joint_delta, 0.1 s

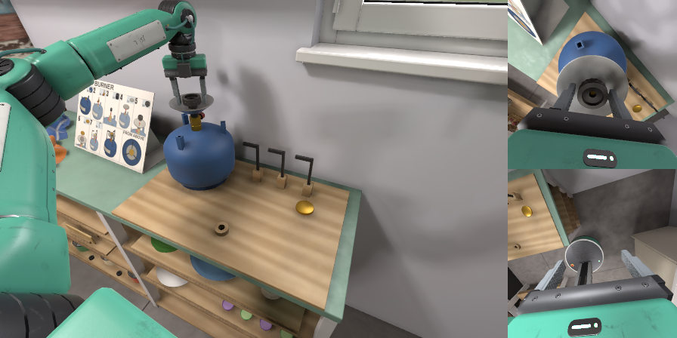R joints 145 40 -114 100 -48 98 -126, 488 -207 435, 0 0 -100, 0 -100 0, 110. L joints 116 58 -103 69 -81 103 -134, 640 534 296, 0 0 -100, 58 -81 0, 64. Torso joints 565. Base. Head 29 38. Camera 131 43 569, 69 38 -62, 48 -88 0

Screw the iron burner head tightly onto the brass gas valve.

L500500500499500501612500 B500500500
